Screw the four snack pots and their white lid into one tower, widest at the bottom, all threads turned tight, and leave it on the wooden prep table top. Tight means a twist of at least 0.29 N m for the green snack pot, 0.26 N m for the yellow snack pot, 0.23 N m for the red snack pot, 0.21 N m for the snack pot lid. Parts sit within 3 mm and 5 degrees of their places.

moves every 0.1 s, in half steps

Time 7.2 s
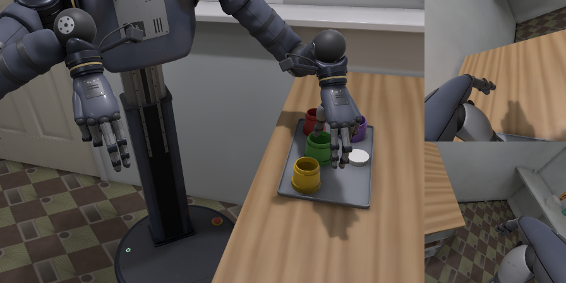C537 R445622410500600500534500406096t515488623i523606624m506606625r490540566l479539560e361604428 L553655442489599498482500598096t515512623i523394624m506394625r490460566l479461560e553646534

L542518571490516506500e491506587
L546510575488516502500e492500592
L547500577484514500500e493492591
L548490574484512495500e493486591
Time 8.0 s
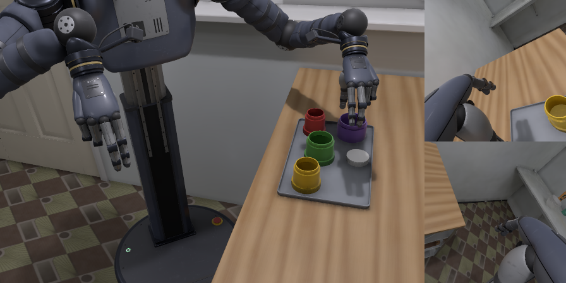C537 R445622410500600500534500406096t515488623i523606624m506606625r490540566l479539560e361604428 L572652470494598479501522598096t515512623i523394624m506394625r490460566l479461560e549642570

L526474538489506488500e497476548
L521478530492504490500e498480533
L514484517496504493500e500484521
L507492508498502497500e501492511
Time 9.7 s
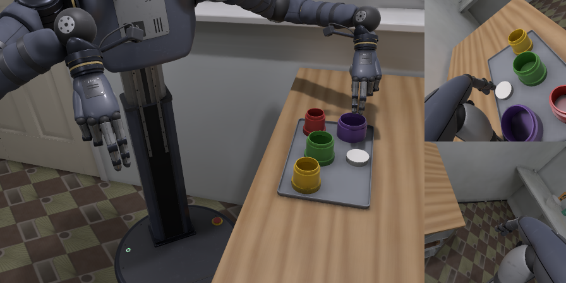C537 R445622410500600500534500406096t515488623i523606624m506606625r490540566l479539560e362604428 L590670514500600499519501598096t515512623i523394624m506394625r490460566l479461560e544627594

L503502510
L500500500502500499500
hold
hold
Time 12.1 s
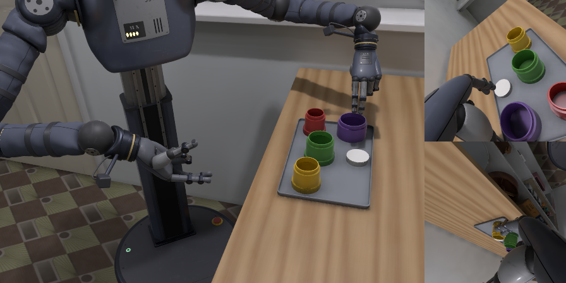C537 R481650428598485488518594528096t515488623i523606624m506606625r490540566l479539560e354634448 L590670514500600500520500598096t515512623i523394624m506394625r490460566l479461560e544627594

R494534494570540482500e489520529
R493532495560534485500e489516525
R491530496550528488500e491514521
R492526498541522491500e492512518
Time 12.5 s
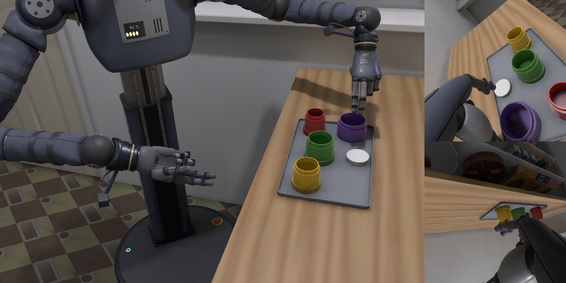C537 R479657426590486459538572558096t515488623i523606624m506606625r490540566l479539560e352638453 L590670514500600500520500598096t515512623i523394624m506394625r490460566l479461560e544627594

R493518499530516492500e494508515
R495510498518510495500e498504508
R497504499508504498500
hold
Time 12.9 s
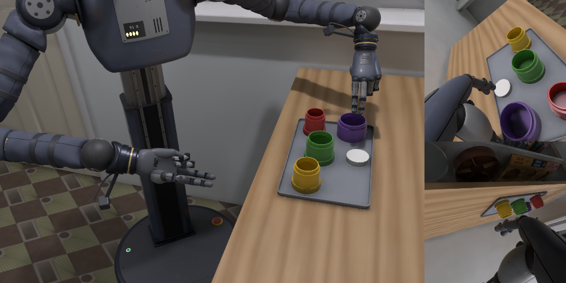C537 R478659425587489452543564564096t515488623i523606624m506606625r490540566l479539560e351639455 L590670514500600500520500598096t515512623i523394624m506394625r490460566l479461560e544627594

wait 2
R502498499503502498500
R504496500515506494500
R506492499529510491500e503500498
R509488495542514486500e506498494
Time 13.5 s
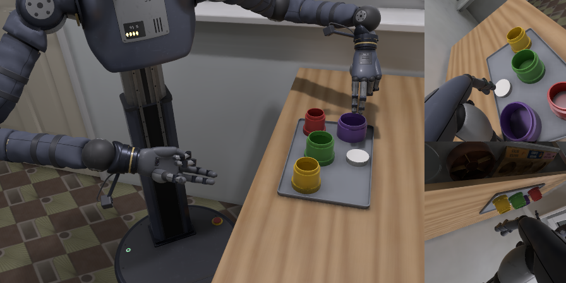C537 R479658425584492447549554569096t515488623i523606624m506606625r490540566l479539560e351639455 L590670514500600500520500598096t515512623i523394624m506394625r490460566l479461560e544627594

R512486493554516481500e507502496
R514486492568520478500e510506497
R513484490580524476500e510506497
R514486488590526473500e512506498
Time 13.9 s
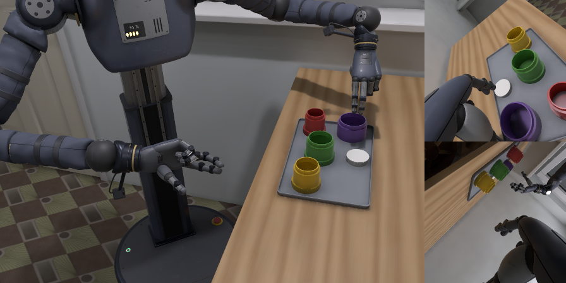C537 R481656422575509435565509576096t515488623i523606624m506606625r490540566l479539560e353640454 L590670514500600500520500598096t515512623i523394624m506394625r490460566l479461560e544627594

R514488483598528471500
R513492482606530468500
R513500482612530467500
R512506480615530468500
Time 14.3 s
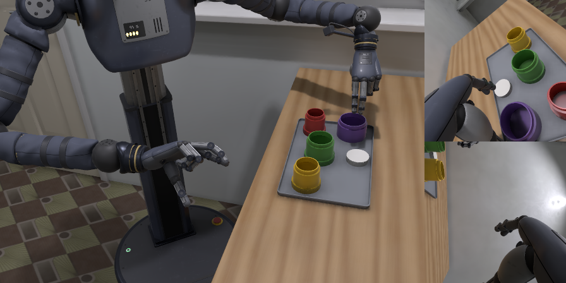C537 R484656419567544441572443540096t515488623i523606624m506606625r490540566l479539560e357642454 L590670514500600500520500598096t515512623i523394624m506394625r490460566l479461560e544627594

R510510481616530470500e516502491
R509516483616532470500e515502489
R507522487612532472500e516506496
R507526492607532475500e515506498
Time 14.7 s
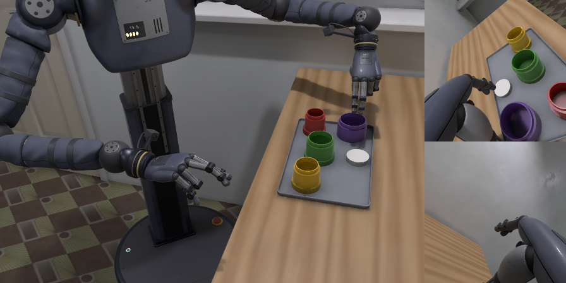C537 R486661416570567475557427463096t515488623i523606624m506606625r490540566l479539560e360643453 L590670514500600500520500598096t515512623i523394624m506394625r490460566l479461560e544627594

R506526494601530476500e515504498
R503528498592530481500e512504498
R503530501583528484500e511504496
R504528503571524488500e511504496
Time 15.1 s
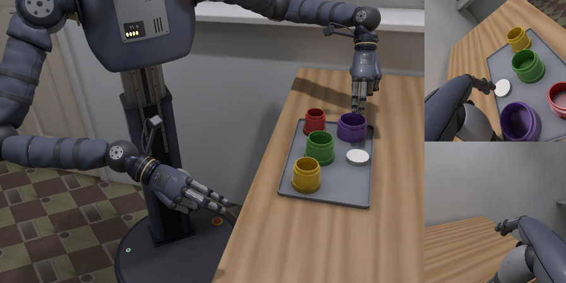C537 R487667417578562505533466412096t515488623i523606624m506606625r490540566l479539560e363644452 L590670514500600500520500598096t515512623i523394624m506394625r490460566l479461560e544627594

R503522505557520491500e510502497
R501516506544516494500e506502499
R500514504532512496500e504500500
R499508503517506497500e502500499
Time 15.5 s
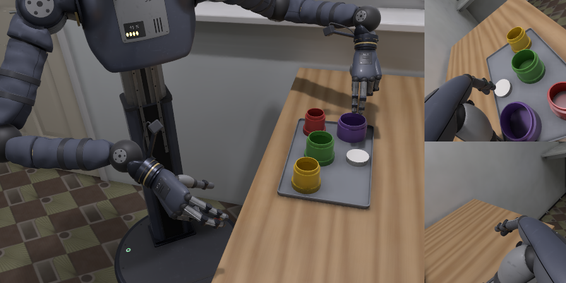C537 R488670418583554515521495402096t515488623i523606624m506606625r490540566l479539560e365644452 L590670514500600500520500598096t515512623i523394624m506394625r490460566l479461560e544627594

R501502502506502499500
R500500500
hold
hold
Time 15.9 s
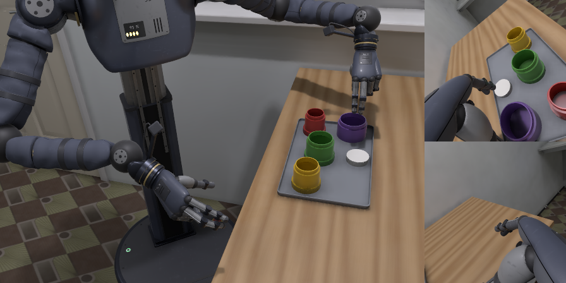C537 R488671418583553517519500402096t515488623i523606624m506606625r490540566l479539560e365644452 L590670514500600500520500598096t515512623i523394624m506394625r490460566l479461560e544627594

L498518501
L497538499i500502501
L497556499t500495502i500504502m500503501r500500499
L497566499t500497501m500503500r499500500
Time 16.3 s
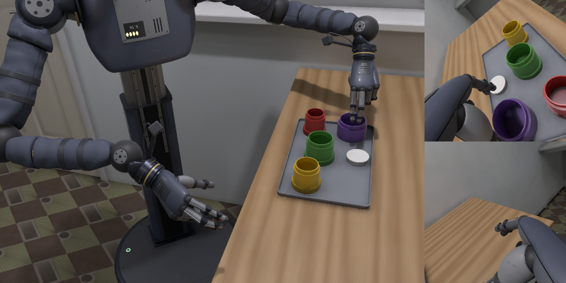C537 R488671418583553517519500402096t515488623i523606624m506606625r490540566l479539560e365644452 L589679514500600500520500598096t515510624i523398625m506395626r490460566l479461559e543629593

L497562499m500501500r500500499
L498552501t500492502i500504501m500505500r500500498l500500498
L498540501t500491500i501503499m500506499r501500500l500501500
L499526498t500489500i501506499m500511500r500500501l500500501
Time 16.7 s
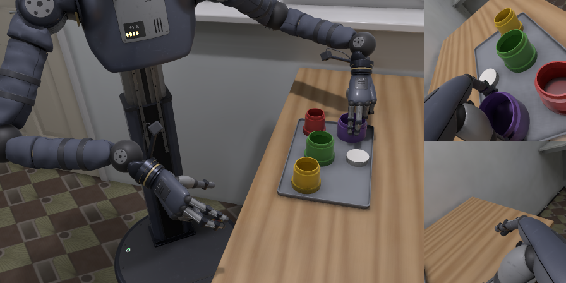C537 R488671418583553516519500402096t515488623i523606624m506606625r490540566l479539560e365644452 L589689514500600500520500598087t515503625i523403627m506400625r490460565l479461558e541633591

L500512500t500492499i501505498m500512500l500500501
Lt500502500i500499500m500501501
L498502501t500495501i499499501m500501500r500500499l500500499
Lt500487502i499502502m500503500r500500497l501500497
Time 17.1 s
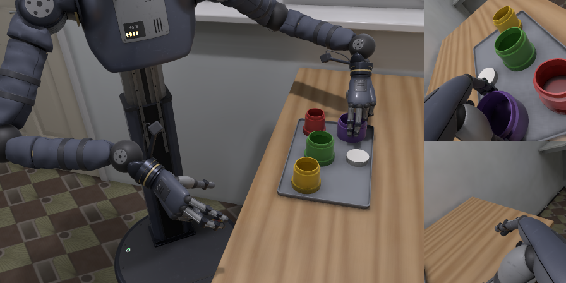C537 R488671418583553517519500402096t515488623i523606624m506606625r490540566l479539560e365644452 L589690514500600500520500598080t515500625i523404626m506405626r490460566l478461559e541633591

L500500500t500484501i499506501m500507500
Lt500487501m500508500r500500497
L500486500t500488500i500506500m500509499r500500497l501500498
L500462500l501500498
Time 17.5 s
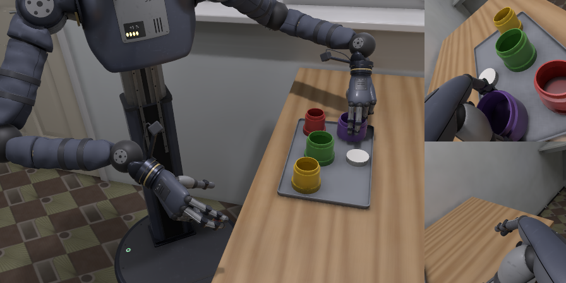C537 R488671418583553517519500402096t515488623i523606624m506606625r490540566l479539560e365644452 L589688514500600500520500598077t515498625i523406626m506406625r490460562l479461556e541633591

L496434493t500487500r500500497l500500498
L488412482t500486500i500506500m500509500r500500497l500500498
L471410461
L452426435r500499497l500499498e528478493
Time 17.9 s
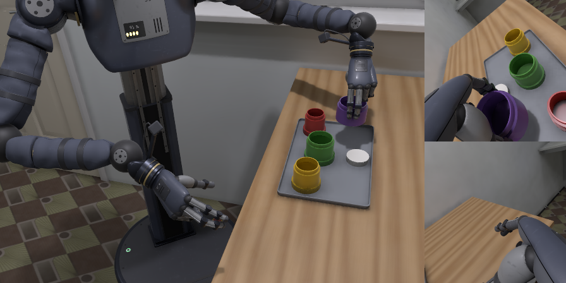C537 R488671419583553517519500402096t515488623i523606624m506606625r490540566l479539560e365644452 L586673510500600500520500598076t515498625i524407626m506406625r490460559l479461554e543629593

L441444414500502500500
L436460405
L432468403t501485500r499499499l500499499
L430472404499502503500
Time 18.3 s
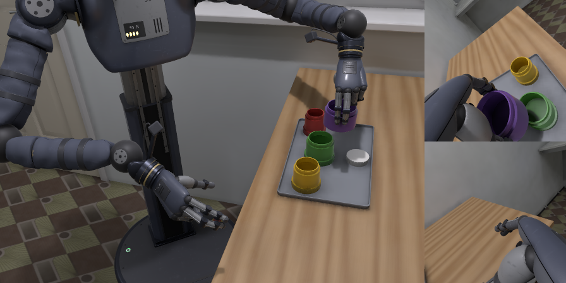C537 R488671418583553516519500402096t515488623i523606624m506606625r490540566l479539560e365644452 L570662488500600501521499598076t515498625i524407626m506406625r490459557l478459552e553625586

L430474404
L431478401498502501500r500498499l500499499
L433486404
L438494413
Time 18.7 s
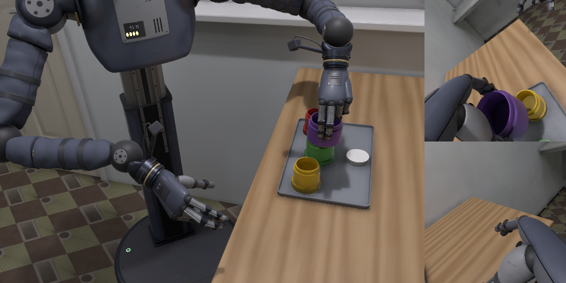C537 R488671418583553516519500402096t515488623i523606624m506606625r490540566l479539560e365644452 L556659467500600501522499598076t516497625i524407626m506406625r490457556l478458551e566619571

L443502418e520524413
L440514412498502501500e493566401
L434528406e474584391
L434544406
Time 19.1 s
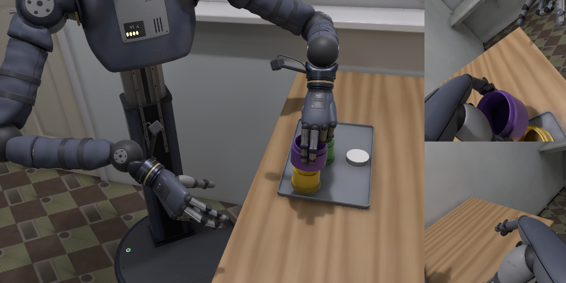C537 R488671419583553516519500402096t515488623i523606624m506606625r490540566l479539560e365644452 L543663448500600501523499597076t516497625i524407626m506406625r490457556l478458551e567629550

L437558411497502499500
L440568417
L444574424500502500500
L455574440
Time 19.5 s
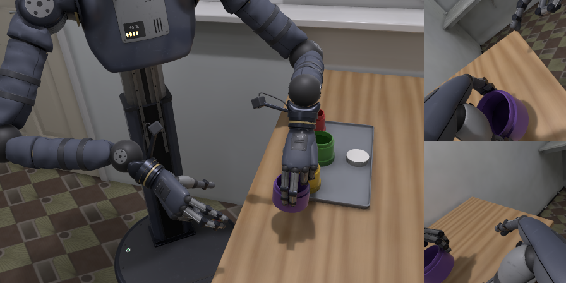C537 R488671418583553516519500402096t515488623i523606624m506606625r490540566l479539560e365644452 L530677431500600501524499597076t516497625i524407626m506406625r490457556l478458551e556643531

L469572457
L486562478497500499500
L493548492
L500532500
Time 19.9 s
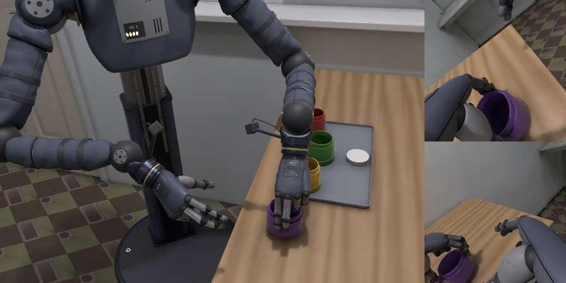C537 R488671418583553517519500402096t515488623i523606624m506606625r490540566l479539560e365644452 L527689426500600500525500597076t516497625i524407626m506406625r490457556l478458551e550647527

L501518502
L500510500
L500506500
hold
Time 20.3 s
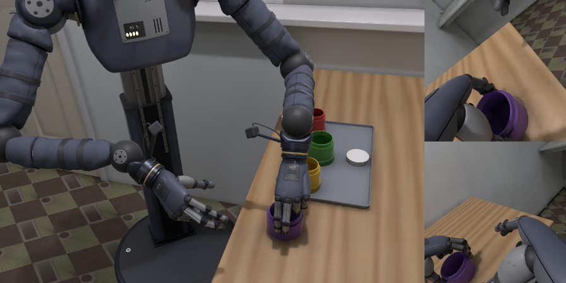C537 R488671418583553517519500402096t515488623i523606624m506606625r490540566l479539560e365644452 L527691426500600500525500597076t516497625i524407626m506406625r490457556l478458551e549648527

hold
L500500500t500490501i499504501m500507500
R503502501 L498498501t500497500i500501500m500502500
R513508502 Lt500501500i500499500m500499500
R526518506 L498496501t500502500i500498500m500498500
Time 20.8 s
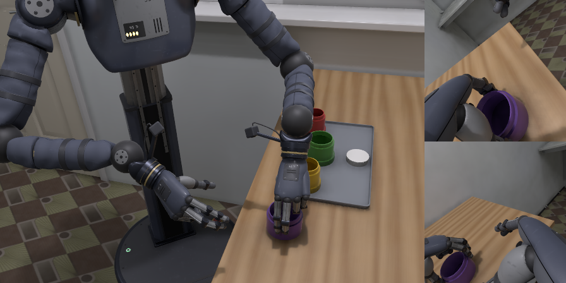C537 R489671419583553517519500402096t515488623i523606624m506606625r490540566l479539560e366645452 L527691426500600500524500597079t516499625i524406626m506406625r490457556l478458551e549648527

R541528507 L498494501t500502500i500497500m500497500
R551534510 L500488500t500503500i500496500m500496500
R557538512 L500470500t500511499i500493500m500490500r500502504l500502504
R560540513e561524514 L502448503i500494499r500501504l500501503
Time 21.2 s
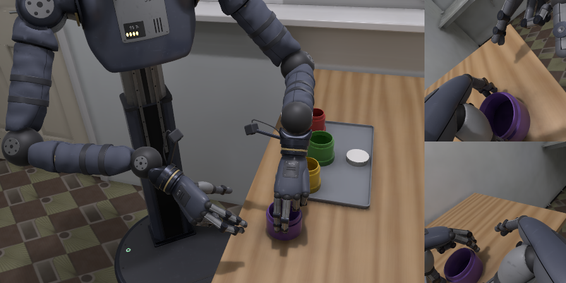C537 R498677420583553517520500402096t515488623i523606624m506606625r490540566l479539560e376651455 L527689427500600500525500597086t515502625i524401626m506402625r490457556l478458551e550648527

R553536509 L513432523500504500500i500494499r500502507l501502506
R543528508 L526428547500510500500t500501500i500498500m501500500r500500504l501500503
R533522507 L540450576501514502500m500501500r500500503l500500503
R524516507 L550478598501518502500m500501500r500500502l500500502
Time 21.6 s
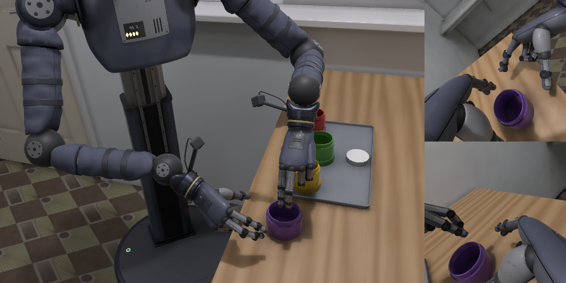C537 R509685422583553517520500402096t515488623i523606624m506606625r490540566l479539560e387654458 L532675436500600500530500595096t515511623i524396625m506395625r490459563l478460557e558641535

R512508505 L555494607500518500500r500500502
L555496607500518500500e540428608
L555498607501518502500r500501501l501500501
L555498602503518501500r500501501
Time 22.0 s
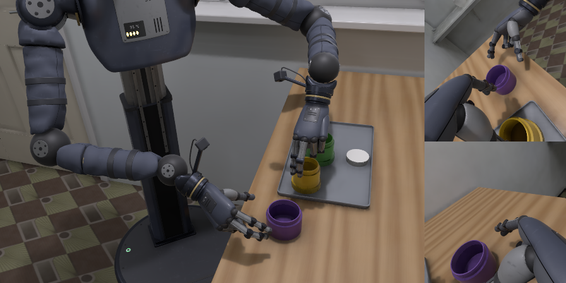C537 R511686423583553517519500402096t515488623i523606624m506606625r490540566l479539560e389655459 L544674459500600499543501590096t515510624i524397625m506395625r490459565l478460558e568625559

L546498587502516499500l500501501
L537498571500512500500r500500501e520402548
L532500562501512502500e500446546
L532500562503512501500e472508557
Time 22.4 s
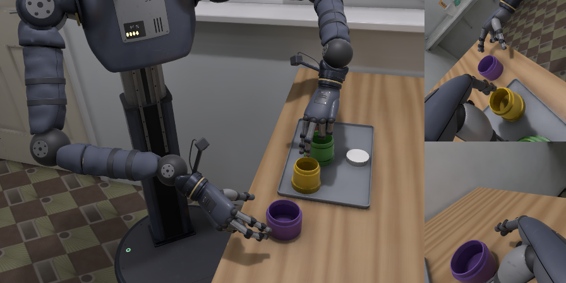C537 R511686423583553517519500402096t515488623i523606624m506606625r490540566l479539560e389655459 L552673475500600499553501585096t515510624i524397625m506395625r490460566l478461560e571606572

L537500571502510499500e455536566
L535498567502506499500
L527500553
L516500532
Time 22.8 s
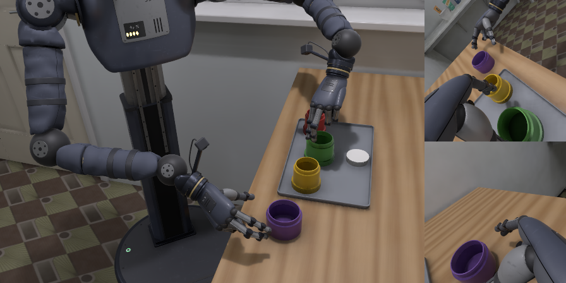C537 R511686423583553517519500402096t515488623i523606624m506606625r490540566l479539560e388655459 L559672489500600499557501582096t515510624i524397625m506395625r490460566l478461560e562612584

hold
hold
hold
R503500501 L500502500i500499500
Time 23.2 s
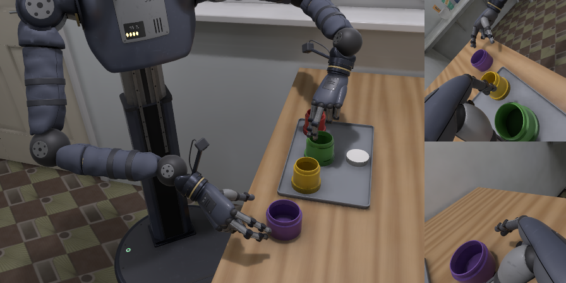C537 R511686423583553517519500402096t515488623i523606624m506606625r490540566l479539560e388655459 L560673490500600500557500582096t515510624i524397625m506395625r490460566l478461560e561613585

R514508504 L500514500t500497501i500499500m500501500l501500500
R526518506 L502526499t500492502i500503501m500504501r500500498l501499498
R541528507 L502540499t500498500i500502500m500502500r499500500l501500500
R549532509 L502548499t500495501i500503501m500503500r500500499l500500499
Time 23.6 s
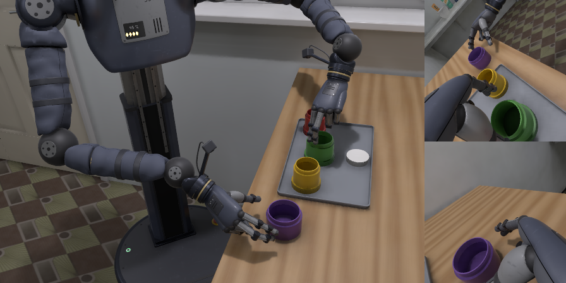C537 R516690424583553517520500402096t515488623i523606624m506606625r490540566l479539560e394656461 L560678490500600500557500582091t516505625i524400626m506398626r490460565l479461559e562614584

R546530509 L502546499t499500499i500499499r500500501l500500501
R537524509e545502516 L500538500t499495500i500503499m500508500
R526518506e534500511 L498528501t500490500i500506499m500511500
R518512504t500503501i500498501m500497500e524502510 L497518499t500489500m500511500
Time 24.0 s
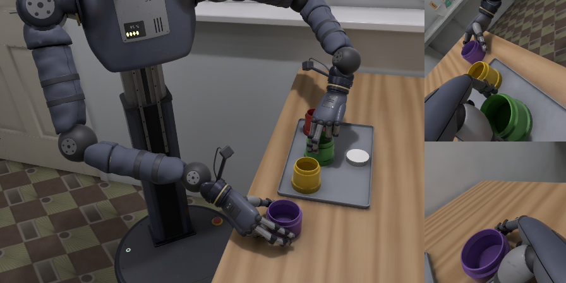C537 R525695426583553517520500402096t515488623i523606624m506606625r490540566l479539560e404657465 L561686490500600500557500582080t515500625i523406626m506405626r490460566l479461559e561616582

R508506502t500505501i500495501r500500499l500500499e513502507 L499510498t500490500i500508499m500512500
R503502501t500502501i500498501e504500503 Lt500503500i500510500m501500500
Rt500506502i500497501m500496500 Lt500496500i500499500m500502499r500500499
Rt500505500i501496500m500496500 Lt500487500i500500501m500504499r500500497l500500497
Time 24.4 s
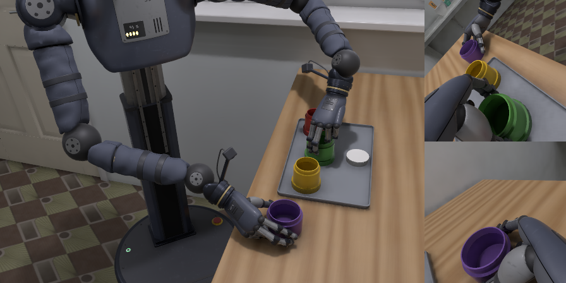C537 R526697426583553517519500402096t515492624i523603625m506603625r490540566l478539559e406657466 L560688490500600500557500582072t515498625i524412626m507410625r490460566l479461559e561617582

R500498500t500512500i500488500m500488500l500500501 Lt501479499i500502500m500508499l501500497
Rm500488500 Lt501483500i500505501r500500497
Rt500495499i500504500m500489500 Lt501483499i499508500m500511499r500500497l501499498
Rt500499501i500501501m500501500l501500499 Lm500512499l501500498
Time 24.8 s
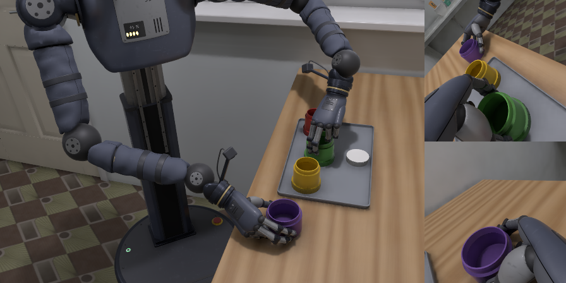C537 R526696426583553517519500402081t515497625i523595626m506593625r490540566l478539560e406657466 L561688490500600500557500582069t515494625i524410626m506409625r490460562l479460556e561617582

Rt500510503i500497501m501500500r500500497l501500497 Lr500500497l500500498
Rt500521503i500490501m500499500 Lt500483499r500500497l500500498
Rt500516502m500494500r500500497l501500497
Rt500512501m500492500r500500497l501501497 Lr500499497l500499498
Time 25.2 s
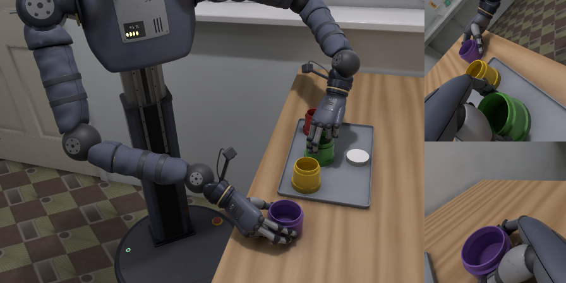C537 R526696426583553517519500402078t515502626i524595626m506596625r490540563l479539557e406657466 L560688490500600500557500582069t515494625i523410626m506410625r490460559l479460554e561617582

Rt501509501i499492501m500491500
Rt501510501r500500497l500500498
Rt501511501r500501497l500500498 L500494500r499499499l500499499
R500502500 L500472500
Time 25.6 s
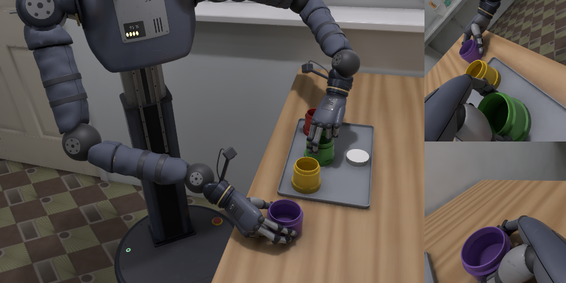C537 R526696426583553517519500402078t515501626i523593626m506594626r490540559l479540554e406657466 L561687490500600500556500583069t515494625i523410626m506410625r490459557l478459552e561617582

Rt500512501i500493500r500501498l500501498 L497446499
R500502500 L492420490500488500500r500498499
L486406476500470500500
R497502499t500513500r500501499l500501499 L476420456500450500500e498502501
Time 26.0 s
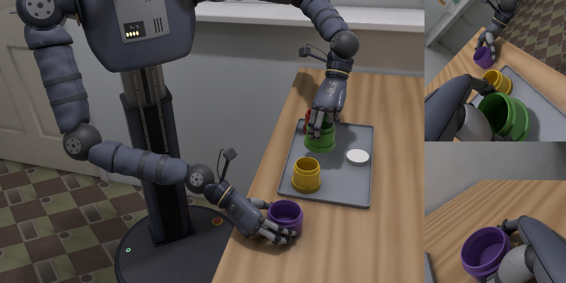C537 R526697426583553517519500402077t515501626i524593626m506593626r490541557l478541552e406657466 L559672487500600500548500588069t515494625i523410626m506410625r490457556l478458551e562613584

L468442442500434500500e487548484
L465462433501426502500e481586458
Rt500514500i499492500m500492499r499501499 L462480423501422502500e490588428
L460492419500420500500e493586401
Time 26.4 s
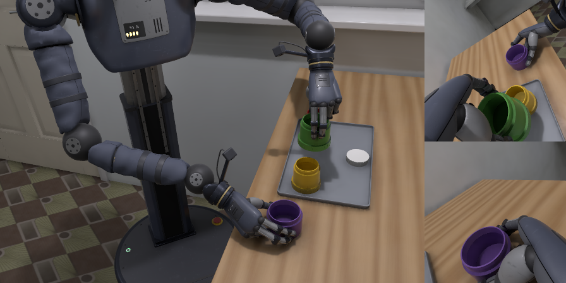C537 R526697426583553516519500402077t515500625i524592626m507593625r490542556l478542551e406657466 L552663474500600501498499600069t515494625i523410626m506410625r490457556l478458551e559627576

Rt500515500m499491499 L460498417499418498500e479596376
L459500413497416499500e457606352
R500500500 L456504408497412499500e432600332
L453510407499410498500
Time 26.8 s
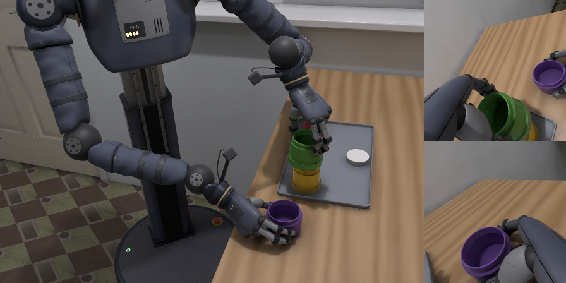C537 R526697426583553516519500402077t515500625i524591626m506592625r490543556l478542551e406658466 L543663455499600500439500580069t515494625i523410626m506410625r490457556l478458551e550648545

L458510420501424497500
L468508442502444499500
L478508457500456500500
L480508461499460498500e408524434
